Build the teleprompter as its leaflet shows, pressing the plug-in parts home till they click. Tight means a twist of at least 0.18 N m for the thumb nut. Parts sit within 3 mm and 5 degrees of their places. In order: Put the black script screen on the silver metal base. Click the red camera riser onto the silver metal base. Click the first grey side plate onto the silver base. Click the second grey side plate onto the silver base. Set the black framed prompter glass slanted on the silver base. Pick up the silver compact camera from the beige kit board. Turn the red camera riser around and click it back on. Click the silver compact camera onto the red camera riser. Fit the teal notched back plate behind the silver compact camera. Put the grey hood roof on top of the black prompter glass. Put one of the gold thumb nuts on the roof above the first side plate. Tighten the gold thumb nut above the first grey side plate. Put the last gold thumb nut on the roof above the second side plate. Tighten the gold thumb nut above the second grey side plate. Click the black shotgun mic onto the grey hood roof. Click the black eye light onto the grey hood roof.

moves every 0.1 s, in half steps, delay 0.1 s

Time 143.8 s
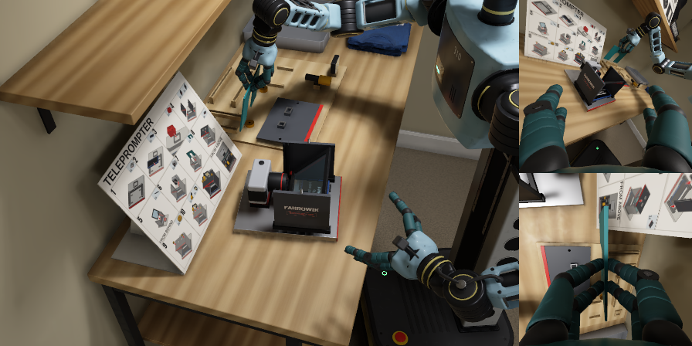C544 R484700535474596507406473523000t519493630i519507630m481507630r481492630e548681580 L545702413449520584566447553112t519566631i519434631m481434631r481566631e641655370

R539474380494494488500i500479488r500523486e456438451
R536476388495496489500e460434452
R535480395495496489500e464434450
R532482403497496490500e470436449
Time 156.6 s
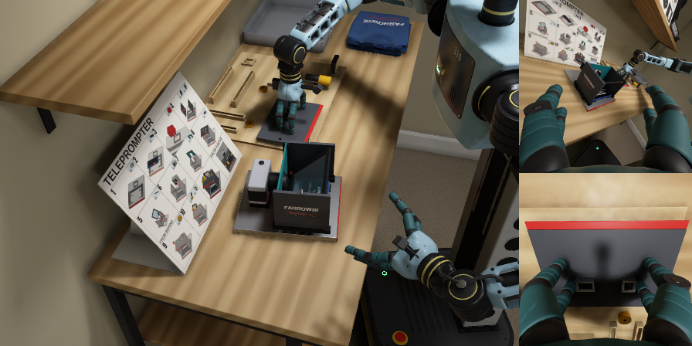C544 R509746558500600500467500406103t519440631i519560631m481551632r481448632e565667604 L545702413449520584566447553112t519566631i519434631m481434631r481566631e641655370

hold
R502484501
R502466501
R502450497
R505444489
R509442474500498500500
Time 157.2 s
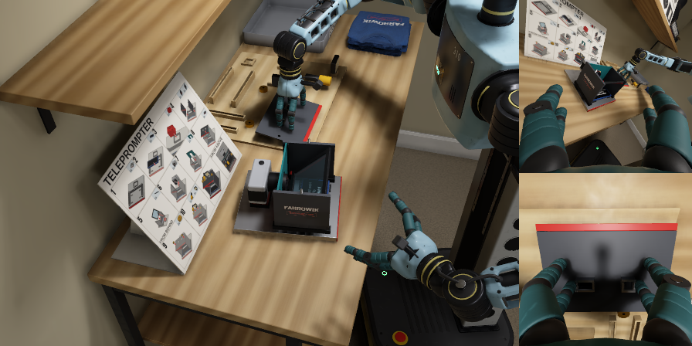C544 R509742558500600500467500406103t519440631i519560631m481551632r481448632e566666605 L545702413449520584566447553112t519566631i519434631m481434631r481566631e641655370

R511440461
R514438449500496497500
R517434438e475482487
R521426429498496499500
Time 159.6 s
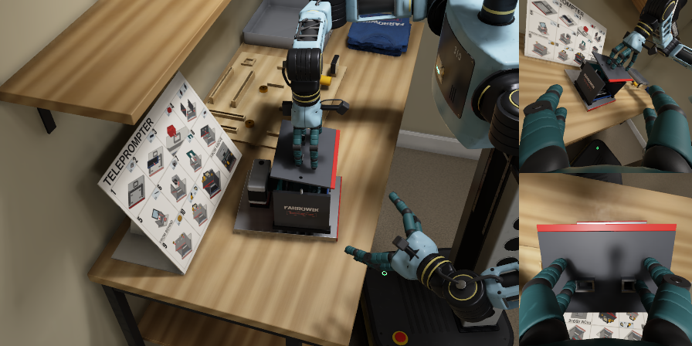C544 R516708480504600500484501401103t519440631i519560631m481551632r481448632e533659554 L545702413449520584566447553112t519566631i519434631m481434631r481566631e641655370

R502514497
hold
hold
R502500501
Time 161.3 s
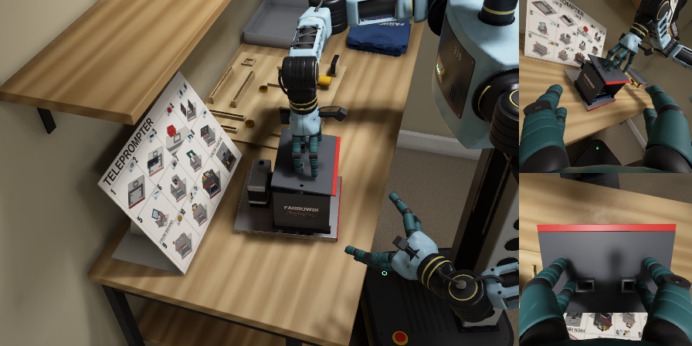C544 R516710477510599498485500401103t519440631i519560631m481551632r481448632e533661552 L545702413449520584566447553112t519566631i519434631m481434631r481566631e641655370

R499492502
hold
hold
hold
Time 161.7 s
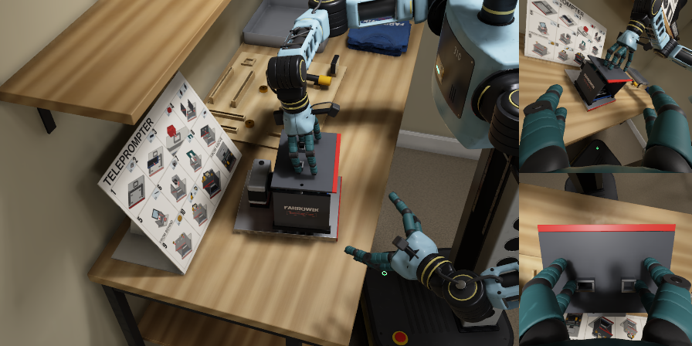C544 R516709477520598497485500401103t519440631i519560631m481551632r481448632e533662550 L545702413449520584566447553112t519566631i519434631m481434631r481566631e641655370

hold
R502504501500500497500e500496497
R500508500
R500512500500500497500
R500514503
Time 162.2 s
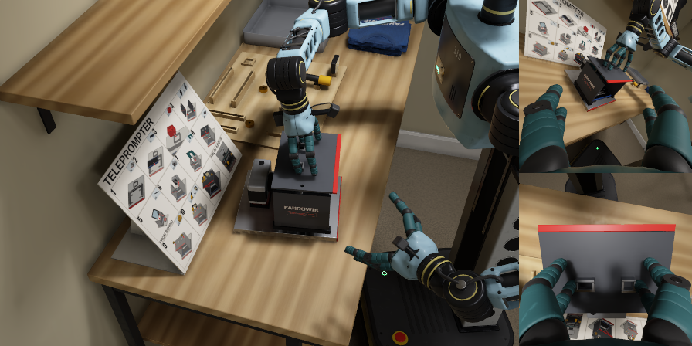C544 R516710477521598497485500401103t519440631i519560631m481551632r481448632e533662550 L545702413449520584566447553112t519566631i519434631m481434631r481566631e641655370

R502518504
R502518504
R502516501
R502512501
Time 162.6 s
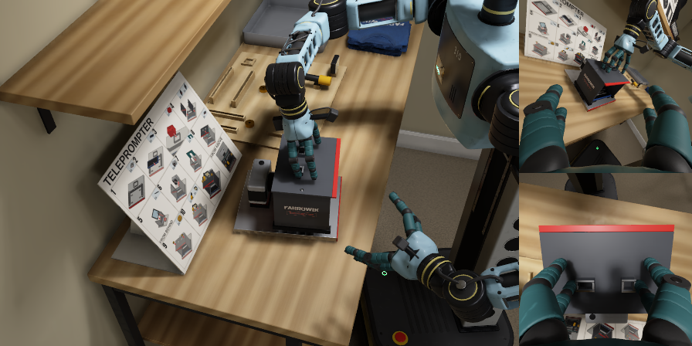C544 R516713477521598497485500401103t519440631i519560631m481551632r481448632e534663550 L545702413449520584566447553112t519566631i519434631m481434631r481566631e641655370

hold
hold
Rr500508501
hold
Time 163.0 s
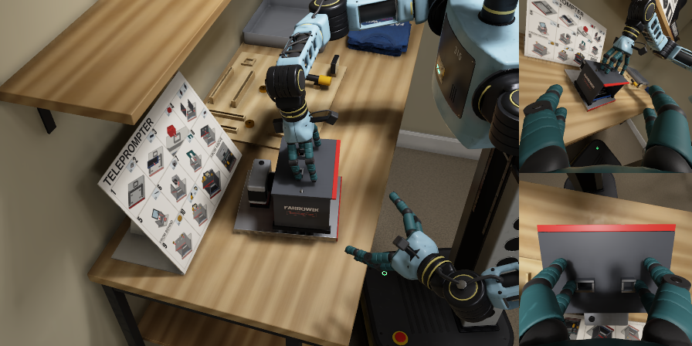C544 R516714477521598497485500401103t519440631i519560631m481551632r481448632e534664550 L545702413449520584566447553112t519566631i519434631m481434631r481566631e641655370

Rm500492501
Rm500503500r500498500
Rm500502501r500499501
Rm500501501r500500501
hold
Rm500501501r500501501
Rm500502501r500500501
Rm500503500r500499501
hold
Rm500508498r500493498
Rm500510497r500490497
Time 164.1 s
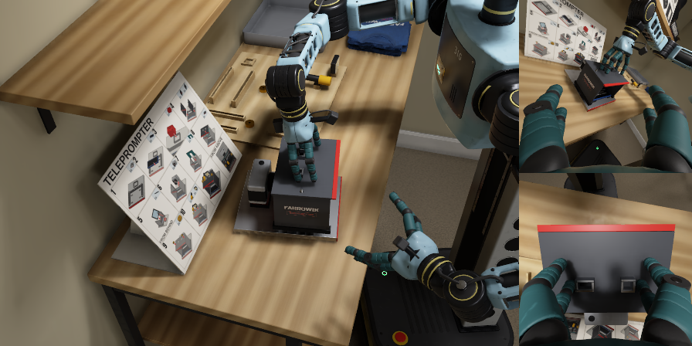C544 R516714477521598497485500401103t519440631i519560631m481555633r481446634e534664550 L545702413449520584566447553112t519566631i519434631m481434631r481566631e641655370

Rm500510497r500489497
Rm500509497r500491497
Rm500505498r500494498
R503500502m500499501r500500501
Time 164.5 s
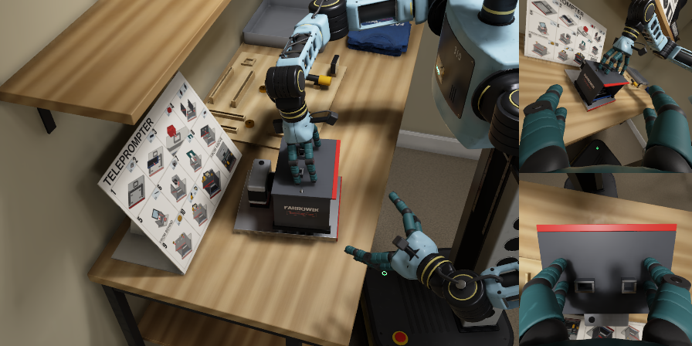C544 R516715477521598497485500401103t519440631i519560631m481564631r481436631e534664550 L545702413449520584566447553112t519566631i519434631m481434631r481566631e641655370

R503498502t500506500i500494500m500491501r500508501
R503486502t500512500i500488500m500485501r500514501
R500472503t500512500i500488500
R497456508t500511500i500489500m500488500r500511500
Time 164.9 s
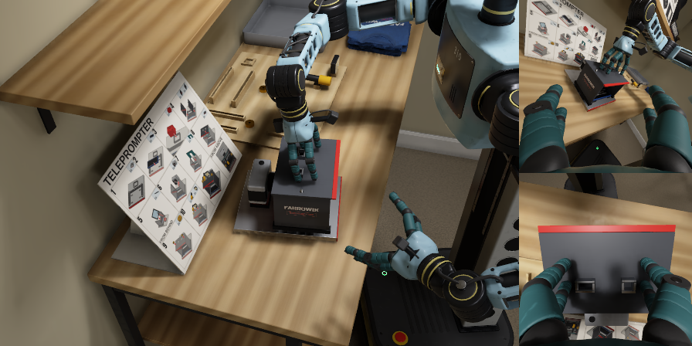C544 R516714477521598497485500401093t519446631i519555631m481559631r481440631e534664550 L545702413449520584566447553112t519566631i519434631m481434631r481566631e641655370

R493450517499496502500t500511500i500489500m500488500r500511500
R483464542500488503500t500511500i500489500m500488500r500511500
R470486567499478504500t500511500i500489500m500488500r500511500
R460502587501472506500t500512500i500488500m500488500r500511500
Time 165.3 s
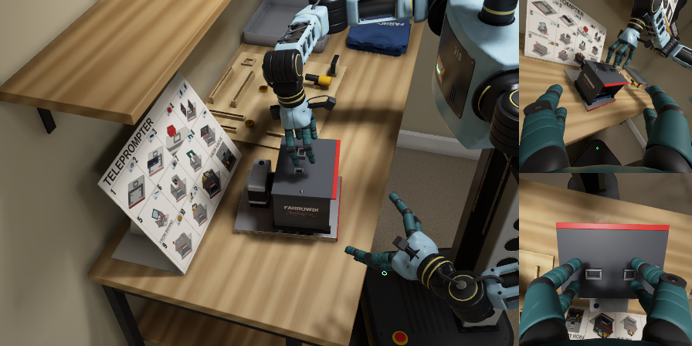C544 R514707480520598497487499401065t519460631i519542631m481544631r481454631e533661552 L545702413449520584566447553112t519566631i519434631m481434631r481566631e641655370

R456510596500470507500t500512500i500488500m500488500r500511500e507494556
R455514598500468507500t500512500i500488500m500488500r500511500e510492559
R456518596500468507500i500488500m500488500r500512500
R459522596500468507500t500506500i500494500m500488500r500512500
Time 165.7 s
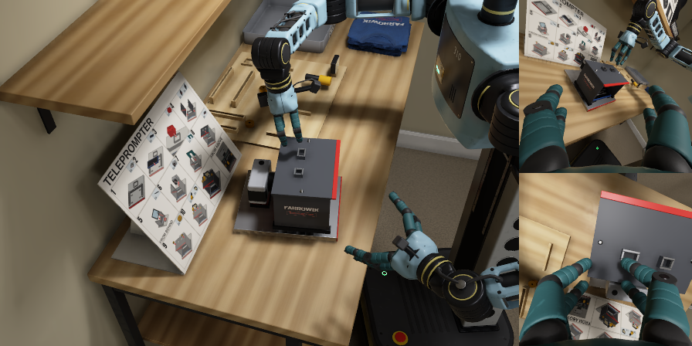C544 R506708496517599500505499400038t519474631i519528631m481531631r481466632e535660562 L545702413449520584566447553112t519566631i519434631m481434631r481566631e641655370

R458526597500468507500t500504500i500494500m500494500r500512500
R458534600500468507500m500495500r500506500
R459538603499466509500t500502499i500497499m500497499r500503499
R458544607499464509500t500500499i500499500m500498500r500502500
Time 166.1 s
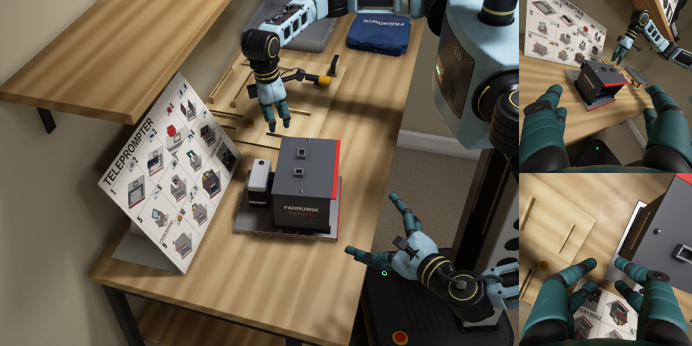C544 R497714515512599502528499404023t519481631i519520631m481521631r481479632e538661573 L545702413449520584566447553112t519566631i519434631m481434631r481566631e641655370

R456550614499464509500
R457554612499464509500t500499500e528508547
R457554609497464510500r500501500
R461552600497466510500
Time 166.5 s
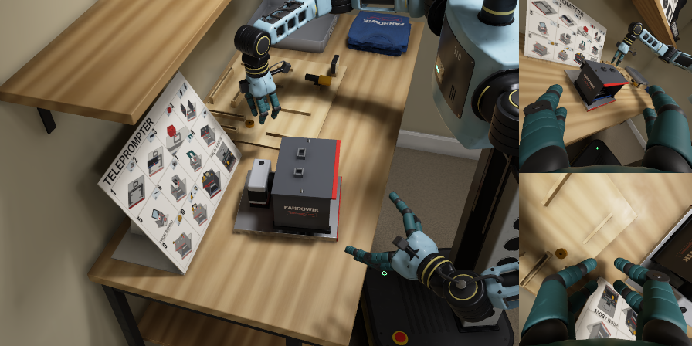C544 R489723534507600502548499412022t519481630i519519631m481519631r481480632e543663582 L545702413449520584566447553112t519566631i519434631m481434631r481566631e641655370

R463550589497470508500
R465550583497472508500
R466552579498474506500
R471548565498478506500
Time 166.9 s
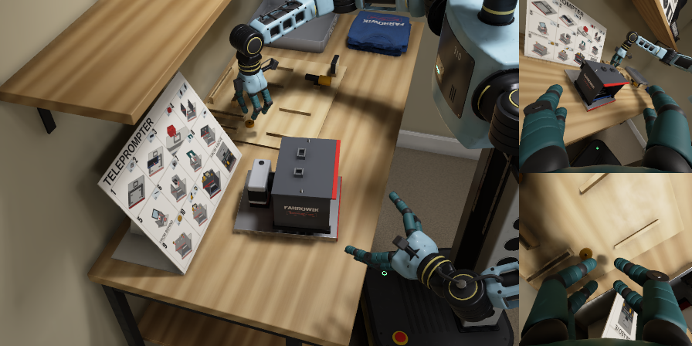C544 R483731549503600501562499422022t519481631i519519631m481519631r481481631e547665587 L545702413449520584566447553112t519566631i519434631m481434631r481566631e641655370

R480544549498484506500
R487534528499490504500
R496524512
R499512502
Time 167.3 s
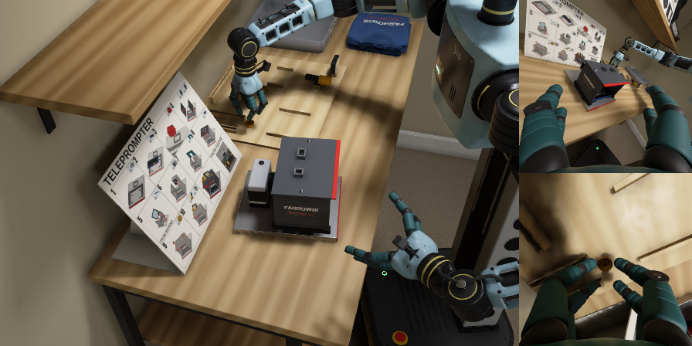C544 R479740559500600500571500430022t519481631i519519631m481519631r481481631e548668587 L545702413449520584566447553112t519566631i519434631m481434631r481566631e641655370

hold
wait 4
R503500500
hold
hold
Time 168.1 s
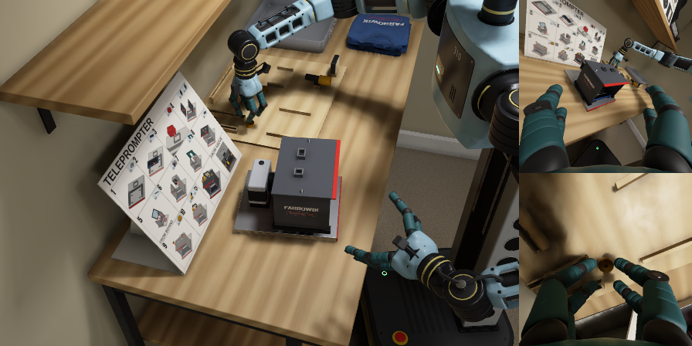C544 R478741558500600501571501430022t519481631i519519631m481519631r481481631e548669587 L545702413449520584566447553112t519566631i519434631m481434631r481566631e641655370

hold
R500516500
R500534500
R500544500
R502542501
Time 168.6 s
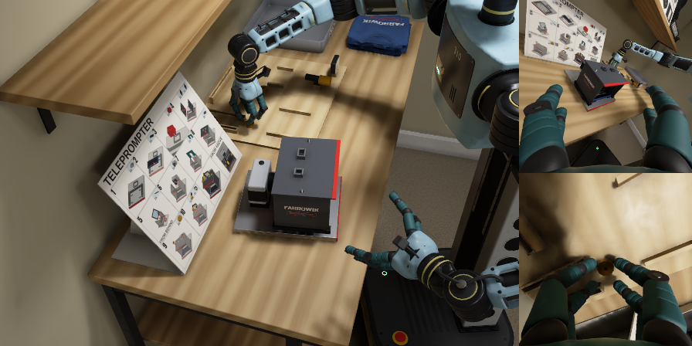C544 R478744558500600501571501430022t519481631i519519631m481519631r481481631e547670586 L545702413449520584566447553112t519566631i519434631m481434631r481566631e641655370

R502528501
R503514500499500502500
hold
hold
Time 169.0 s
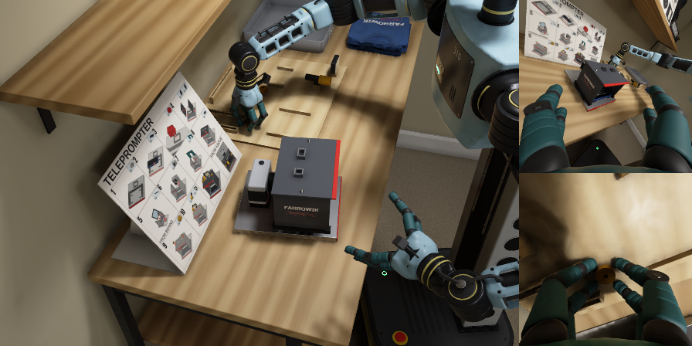C544 R478750558500600500571501430022t519481631i519519631m481519631r481481631e547673584 L545702413449520584566447553112t519566631i519434631m481434631r481566631e641655370

hold
Rt500504501i500494500m500494500r500506500
R502498501500502500500
Rt500504500i500494500m500494500r500506500
Rt500506500i500494500m500494500r500506500
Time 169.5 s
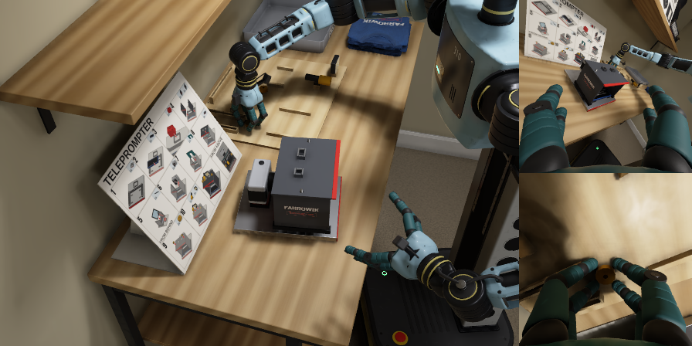C544 R478750558499600500571501430018t519482631i519517631m481517631r481483631e547673585 L545702413449520584566447553112t519566631i519434631m481434631r481566631e641655370

R502500501500502500500t500506500i500494500m500494500r500506500
Rt500505500i500494500m500494500r500506500
Rt500506500i500494500m500494500r500506500
R502498501500502500500t500506500i500495500m500495500r500505500
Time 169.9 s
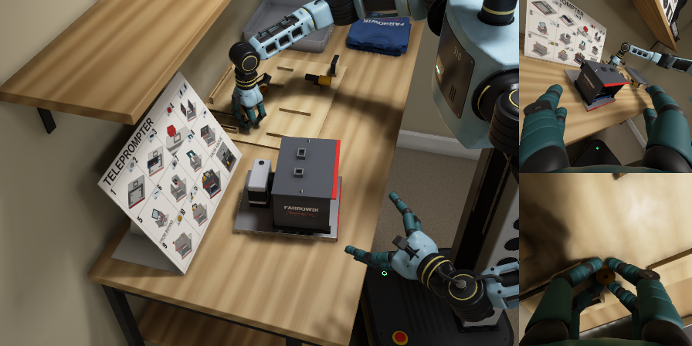C544 R478750558499600500570501429004t519489631i519509631m481509631r481491632e547673584 L545702413449520584566447553112t519566631i519434631m481434631r481566631e641655370

Rt500502499i500498499m500498499r500502499
R502496501t500505498i500492497m500492497r500509497
R502478501t500506498i500490496m500490496r500510496e497484505
R503458500500496500500t500506498
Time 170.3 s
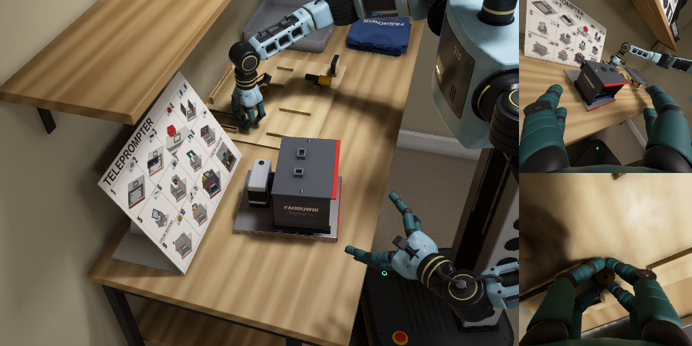C544 R478749558500600500570500428000t519493631i519507632m481507632r481493632e547673584 L545702413449520584566447553112t519566631i519434631m481434631r481566631e641655370

R504442488500490500500
R506438475498484499500t500503498m500494497r500506497
R509438450498472499500i500494498m500495498
R512438428500462500500t499503499
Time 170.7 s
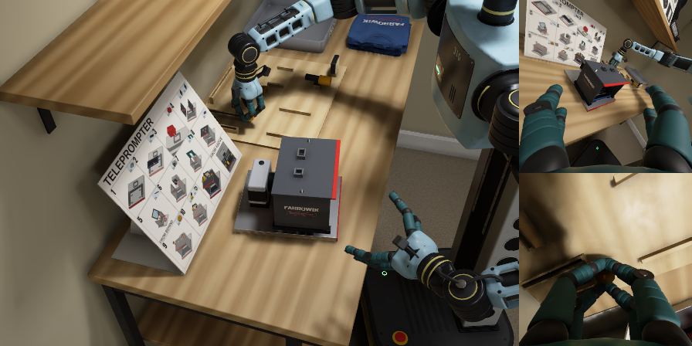C544 R479741556499600500573500432000t519495631i519504631m481503631r481497631e547669586 L545702413449520584566447553112t519566631i519434631m481434631r481566631e641655370

R517440414500456500500i500494497m500494497r500506497
R517442411500454500500
R519446411498454499500m500495498r500505498
R519448411498454499500
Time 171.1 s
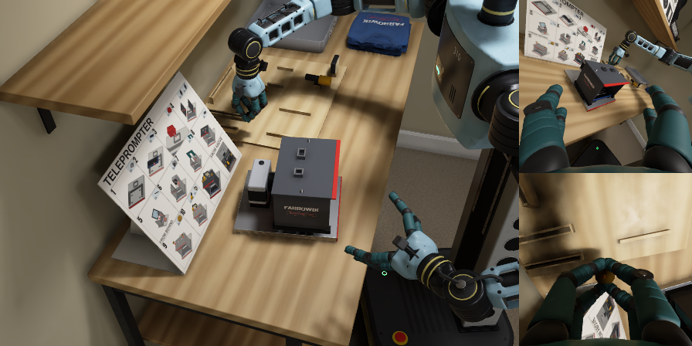C544 R481730542499600500588501452000t519495631i519503631m481503630r481497631e545665584 L545702413449520584566447553112t519566631i519434631m481434631r481566631e641655370

R523450409498454499500e475480463
R526452405500452500500e473478456
R529454400500452500500e473478451
R531456397500450500500
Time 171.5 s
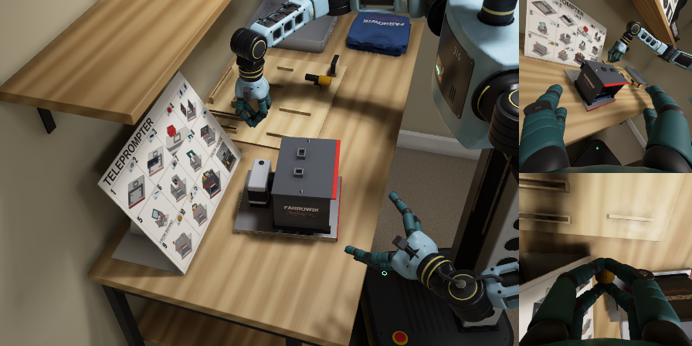C544 R484723528500600500597500475000t519495631i519504631m481503631r481496631e541662578 L545702413449520584566447553112t519566631i519434631m481434631r481566631e641655370

R535458392500448500500
R540460389500446500500
R541462387498446499500
R543466388498446499500
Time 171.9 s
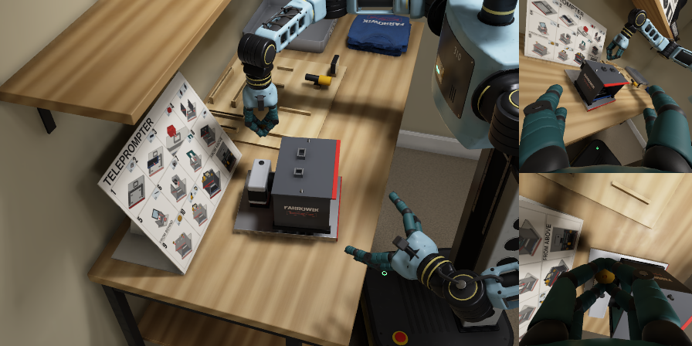C544 R490714507500600500599500511000t519495631i519504631m481503631r481496631e536659568 L545702413449520584566447553112t519566631i519434631m481434631r481566631e641655370

R542470393498448499500
R544474396500450500500
R542480403499452502500e491482423
R543484405497454500500
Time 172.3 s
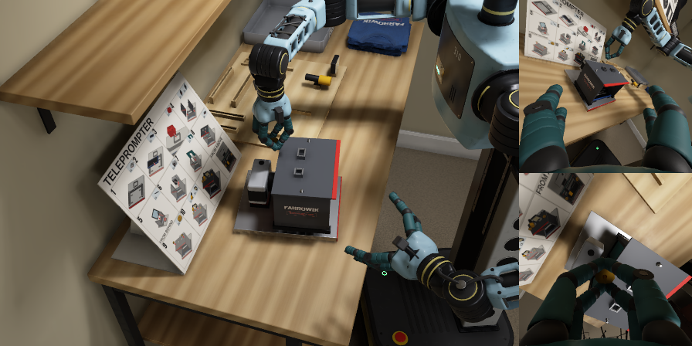C544 R496709489500600500592500538000t519495631i519504631m481503631r481496631e533658554 L545702413449520584566447553112t519566631i519434631m481434631r481566631e641655370

R542490410497456500500
R545492409498456499500
R546496408500456500500
R545502409499458502500
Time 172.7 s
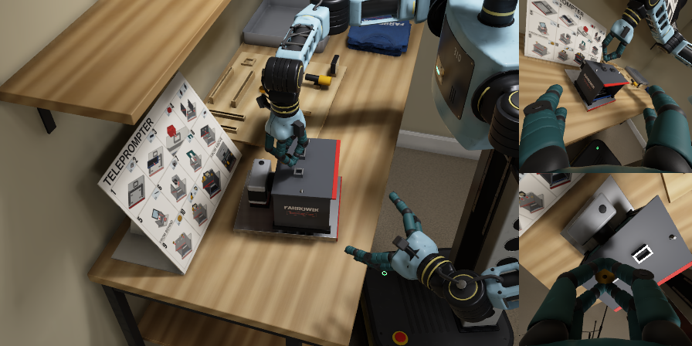C544 R503707472500600500578500563000t519495631i519504631m481503631r481496631e533656541 L545702413449520584566447553112t519566631i519434631m481434631r481566631e641655370

R535510430499468502500
R523520457497478500500
R513522482
R505520496
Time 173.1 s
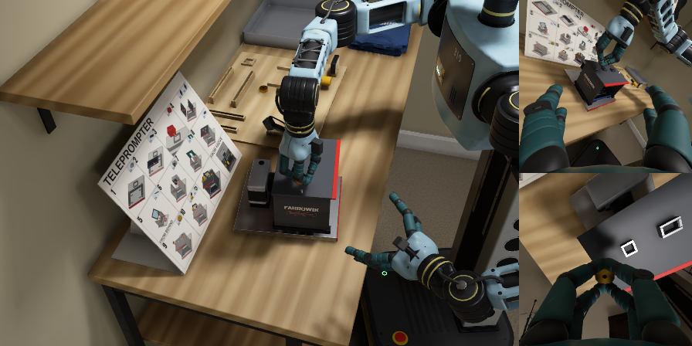C544 R510709456500600500560499580000t519495631i519504631m481503631r481496631e535656529 L545702413449520584566447553112t519566631i519434631m481434631r481566631e641655370

R503512502
hold
hold
hold
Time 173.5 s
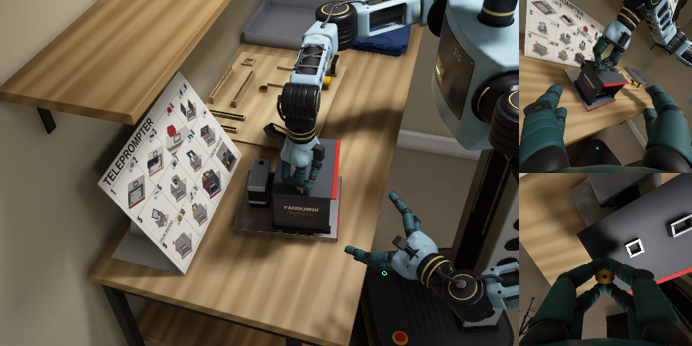C544 R511711455500600500559500581000t519495631i519504631m481503631r481496631e536658528 L545702413449520584566447553112t519566631i519434631m481434631r481566631e641655370

hold
hold
R502500504
hold
R502498504
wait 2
R502500501502488501500
R502504501502478501500
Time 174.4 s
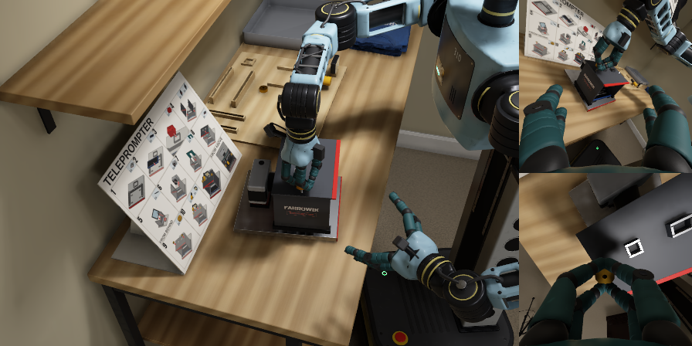C544 R511711456500600500559500581000t519495631i519504631m481503631r481496631e535658529 L545702413449520584566447553112t519566631i519434631m481434631r481566631e641655370

R503504502500470500500
R503506502499470502500
R502508504499478502500
R502510504
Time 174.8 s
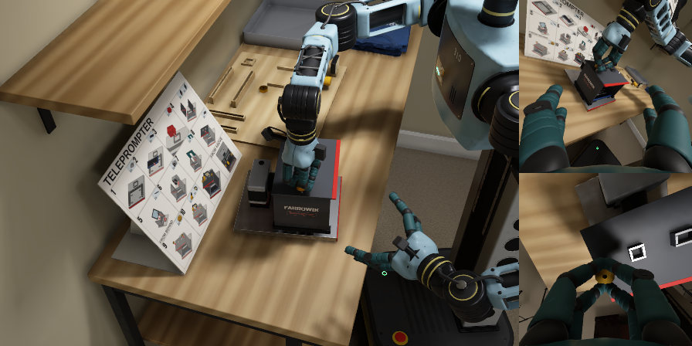C544 R511712456500600500546500589000t519495631i519504631m481503631r481496631e535658529 L545702413449520584566447553112t519566631i519434631m481434631r481566631e641655370

R502510501
R502508501500502500500
R502508501500512500500
R502508501500528500500e501496496
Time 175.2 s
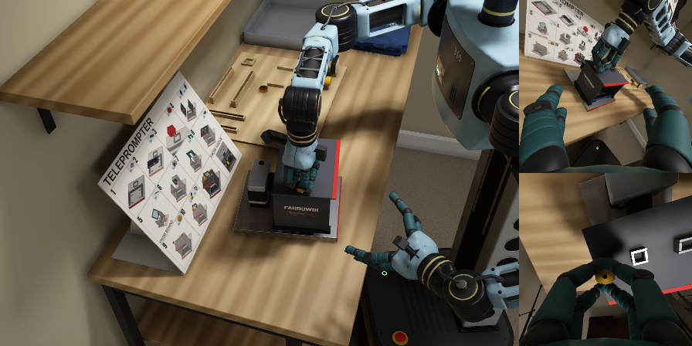C544 R511714456499600500541500591000t519495631i519504631m481503631r481497631e536659529 L545702413449520584566447553112t519566631i519434631m481434631r481566631e641655370

R502508501500564500500m500494497r500506497
R500504503500600500500i500495498m500495498r500505498
R500502503498624499500i500494497m500494497r500506497
R500502503498634499500
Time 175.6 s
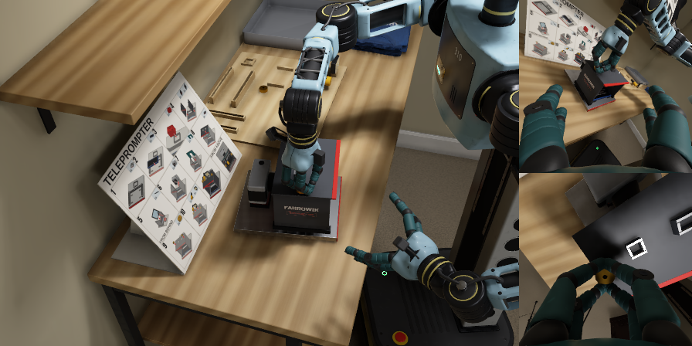C544 R511714455499600500562500579000t519495631i519503631m481503631r481497631e536659528 L545702413449520584566447553112t519566631i519434631m481434631r481566631e641655370

R500502503500636500500e502506497
R499502504500638500500
R499502504500638500500
R499502504500636500500e501504498
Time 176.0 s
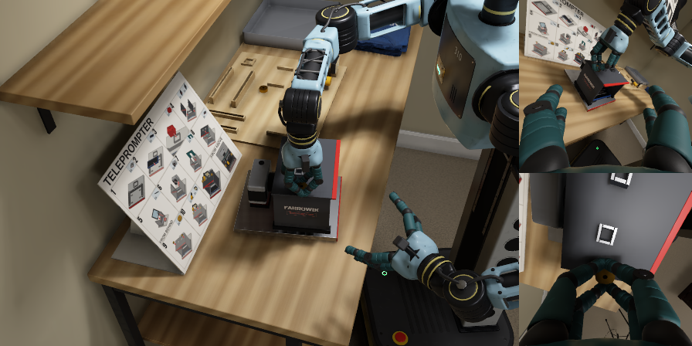C544 R511714455500600500600500500000t519495631i519503630m481504631r481497630e536660528 L545702413449520584566447553112t519566631i519434631m481434631r481566631e641655370

R501502506500636500500
R501502506500636500500
R502502504500638500500
R502502504498638499500e501506498
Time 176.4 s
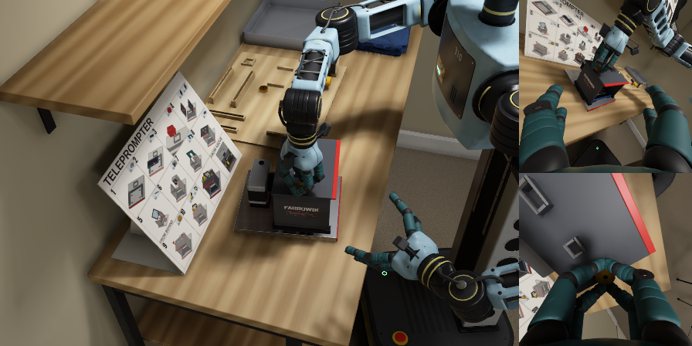C544 R511714455499600500575500434000t519495631i519503630m481504631r481498630e536661528 L545702413449520584566447553112t519566631i519434631m481434631r481566631e641655370

R502502504498636499500
R502500504500636500500
R502500504500636500500
R502502504500638500500e501504496
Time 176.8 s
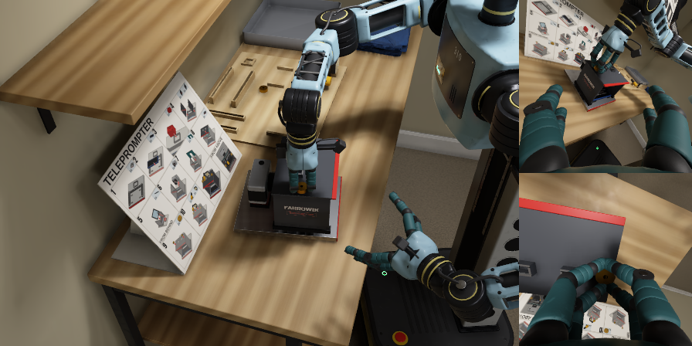C544 R511714455500600500492500400000t519495631i519503630m481504631r481498630e536662528 L545702413449520584566447553112t519566631i519434631m481434631r481566631e641655370

R502502504500636500500
R502500504500636500500
R502500504500636500500
R502500504500636500500
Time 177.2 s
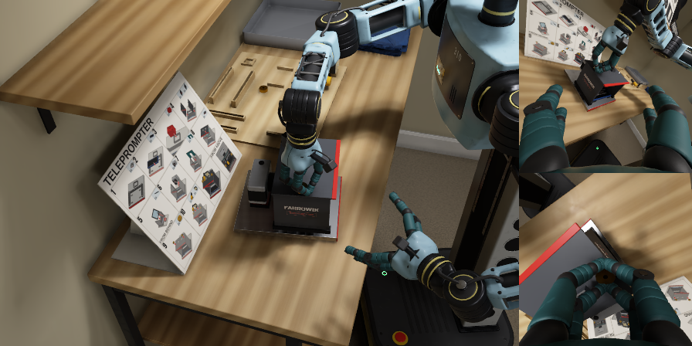C544 R511714455500600500421500439000t519495631i519503630m481504631r481498630e536663528 L545702413449520584566447553112t519566631i519434631m481434631r481566631e641655370

R502500504500636500500
R502502504499636502500e502512497
R502500504499636502500
R502500504499634502500
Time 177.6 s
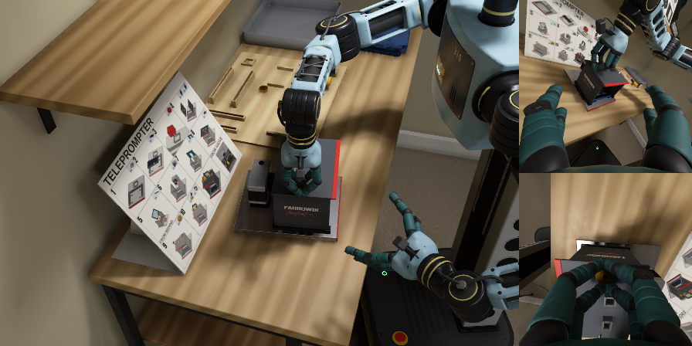C544 R511715455500600500402500518000t519495631i519503630m481504631r481498630e537666528 L545702413449520584566447553112t519566631i519434631m481434631r481566631e641655370

R502500504500634500500e502506494
R502500504500634500500
R500500503500636500500
R500500503500628500500
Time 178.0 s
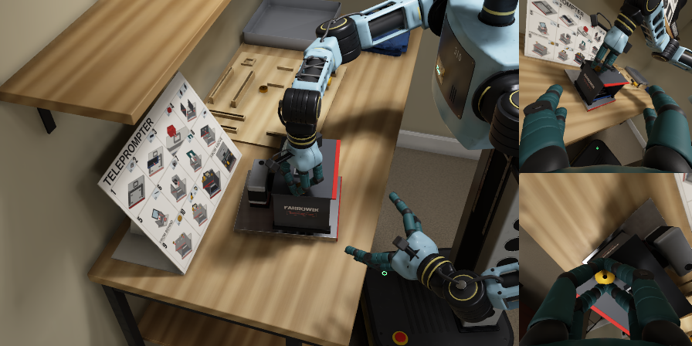C544 R511715456500600500438500578000t519495631i519503630m481504631r481497630e537667528 L545702413449520584566447553112t519566631i519434631m481434631r481566631e641655370

R500500503500590500500
hold
hold
hold
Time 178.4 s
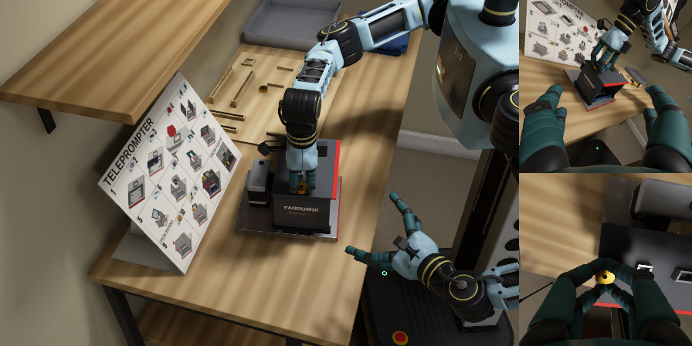C544 R511715456500600500501500600000t519495631i519503630m481504631r481497630e538670527 L545702413449520584566447553112t519566631i519434631m481434631r481566631e641655370

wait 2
R500500503500498500500t500501499i500499499m500498499r500501499
R500500503500496500500t500495500i500506500m500506500r500494500
R500500503500488500500t500491500i500512501m500511500r500489501
R500500503500452500500t499491500i500512501m500512500r500488501
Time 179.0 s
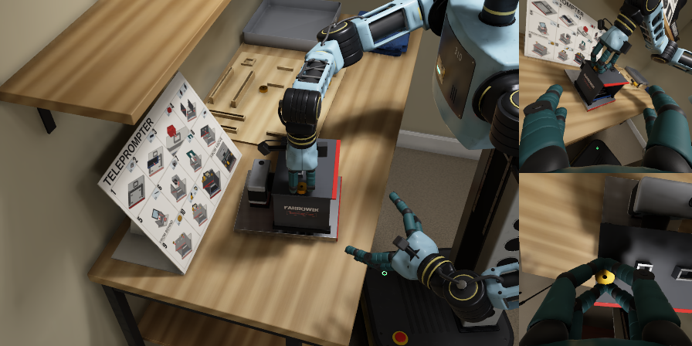C544 R511715456500600500503500600000t519493631i519504630m481504631r481496630e538670527 L545702413449520584566447553112t519566631i519434631m481434631r481566631e641655370

R502500501500412500500t499493500i500511501r500488501e497486500
R502500501500384500500t500497500i500505500m500504500r500491500
R502498501499374502500t500499500i500501500r500497500
R503498502500372500500t500501500r500501500
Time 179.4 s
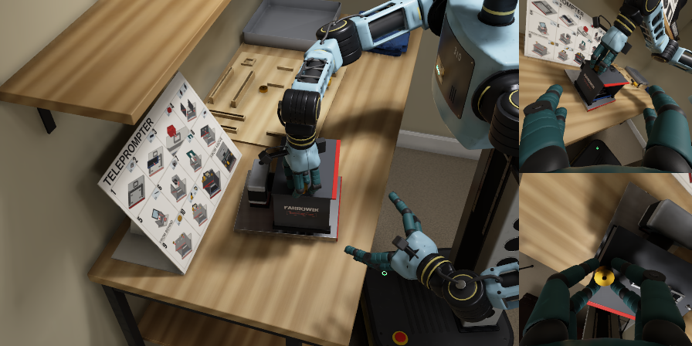C544 R511715456500600500470500595014t518484631i519515631m481515631r481485631e537668527 L545702413449520584566447553112t519566631i519434631m481434631r481566631e641655370

R503498502500372500500m500499500
R503498502500374500500r500502500e497488500
R502498501498374499500
R500498503500374500500
